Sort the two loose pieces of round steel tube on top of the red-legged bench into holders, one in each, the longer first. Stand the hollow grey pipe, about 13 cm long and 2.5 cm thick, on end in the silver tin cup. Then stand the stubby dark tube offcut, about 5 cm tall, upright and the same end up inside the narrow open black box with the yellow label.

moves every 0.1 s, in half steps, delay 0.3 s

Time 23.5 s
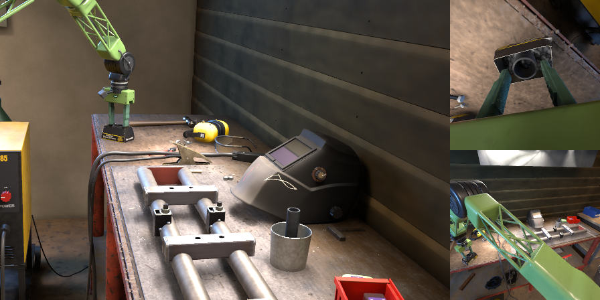C515 R404622790500600500410500543055e354487716

R500442500
R500466500
hold
hold
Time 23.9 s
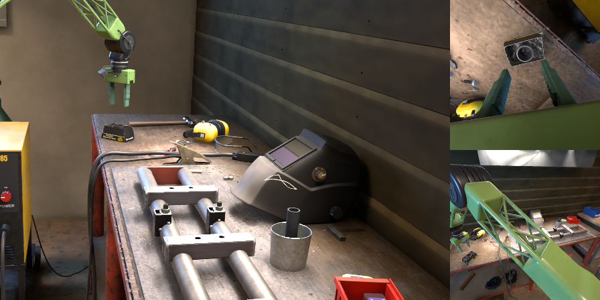C515 R404608790500600500410500543055e351478711

hold
R500500500
hold
hold
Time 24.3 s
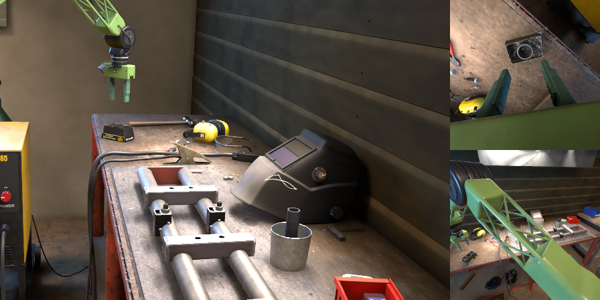C515 R404606790500600500410500543055e351477711

hold
hold
hold
hold
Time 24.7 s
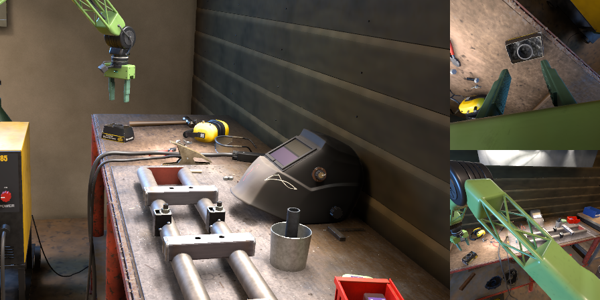C515 R404606790500600500410500543055e351477711

hold
hold
hold
hold
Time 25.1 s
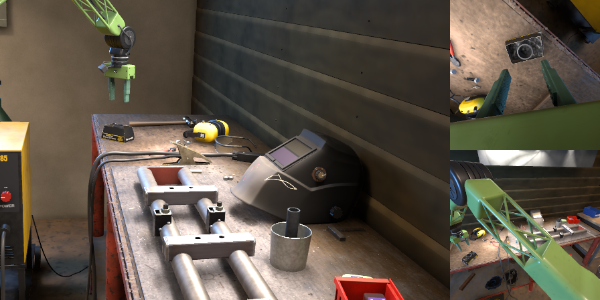C515 R404606790500600500410500543055e351477711

done
